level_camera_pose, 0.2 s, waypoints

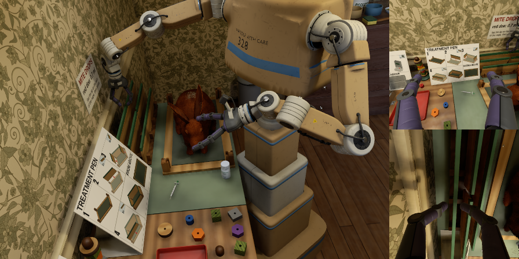R -441 787 1281, 0 100 0, 100 0 3, 24, tips 0 -21 146, 0 20 146. L -62 608 772, -92 37 8, 9 0 100, 126, tips 0 75 146, 0 -74 147. Base. Camera 984, -7 61 79, 99 12 0
R390697570500600500600500503024t500500500i500500500 L485652443408537508509500600126t500500500i500500500 B500500500

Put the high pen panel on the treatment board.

R390698570500600500600500503017t500506500i500495500
